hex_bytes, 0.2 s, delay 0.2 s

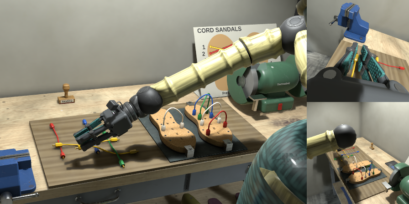R -151 711 1105, -81 46 -36, -41 0 91, 13. Camera 1652, 4 46 89, 100 -8 0

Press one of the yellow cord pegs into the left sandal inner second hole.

9CB80B65181B71A808FFF
